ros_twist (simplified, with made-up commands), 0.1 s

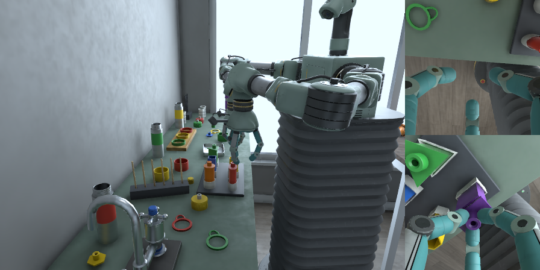R 387 -102 131, -3 -1 -100, -99 -16 3, 13, tips 0 -13 146, 13 8 146, -12 7 146. L 419 251 210, 0 0 -100, 42 -91 0, 46, tips 0 31 146, 27 -16 146, -27 -16 146. Base. Camera 565 1055 546, -3 -95 -31, -100 4 -2

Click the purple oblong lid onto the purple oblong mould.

right_twist: {linear: {x: 0.002, y: 0.001, z: -0.020}, angular: {x: 0.00, y: 0.00, z: 0.00}}
right_gripper: {position: 0.000}
right_thumb: {thumb_x: 0.000, thumb_y: 0.000, thumb_z: 0.000}
right_index: {index_x: 0.000, index_y: 0.000, index_z: 0.000}
right_middle: {middle_x: 0.000, middle_y: 0.000, middle_z: 0.000}
left_twist: {linear: {x: 0.000, y: 0.000, z: 0.000}, angular: {x: 0.00, y: 0.00, z: 0.00}}
left_gripper: {position: 0.046}
left_thumb: {thumb_x: 0.000, thumb_y: 0.000, thumb_z: 0.000}
left_index: {index_x: 0.000, index_y: 0.000, index_z: 0.000}
left_middle: {middle_x: 0.000, middle_y: 0.000, middle_z: 0.000}
cmd_vel: {linear: {x: 0.000, y: 0.000}, angular: {z: 0.00}}
